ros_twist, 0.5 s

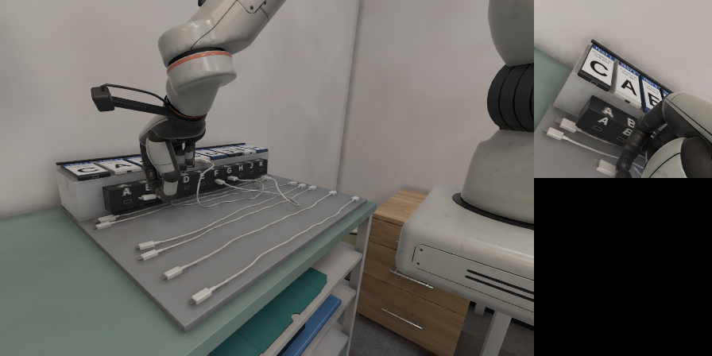R 594 306 68, 12 -4 -99, 97 -23 12, 0, tips 24 58 154, 28 74 156, 9 65 88, -14 62 79, -31 60 72. Base. Camera 122 546 254, 62 -74 -27, -76 -65 5

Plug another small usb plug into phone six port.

twist: {linear: {x: 0.012, y: -0.112, z: 0.016}, angular: {x: -0.02, y: 0.01, z: -0.72}}
gripper: {position: 0.000}
thumb: {thumb_x: 0.002, thumb_y: 0.006, thumb_z: -0.005}
index: {index_x: 0.002, index_y: -0.006, index_z: -0.005}
middle: {middle_x: 0.000, middle_y: 0.000, middle_z: 0.000}
ring: {ring_x: 0.000, ring_y: 0.000, ring_z: 0.000}
little: {little_x: 0.000, little_y: 0.000, little_z: 0.000}
cmd_vel: {linear: {x: 0.000, y: 0.000}, angular: {z: 0.000}}
